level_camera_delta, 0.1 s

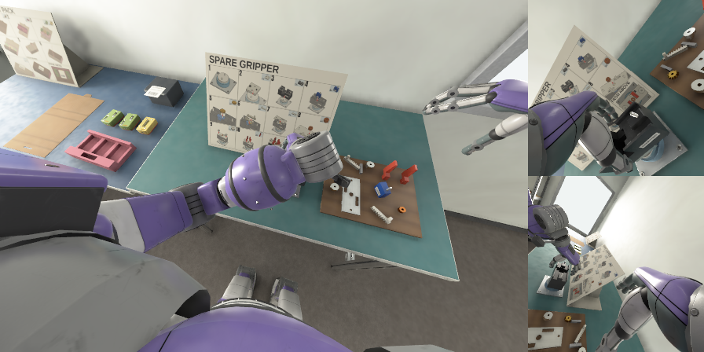R 390 278 266, -24 94 24, -67 -34 66, 96, tips 15 -12 123, 21 106 124, 4 106 125, -13 107 122. L 72 439 285, -30 95 7, -26 -1 -96, 75, tips 15 -2 125, 21 -91 126, 4 -92 125, -13 -92 122. Base. Head 15 61. Camera 1402, 0 88 48, 100 0 0

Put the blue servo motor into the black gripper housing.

R500500500t500500500i500500500m500500500r500500500 L500472499500500500499t501500500i500500500m500500500r500500500 B500500500
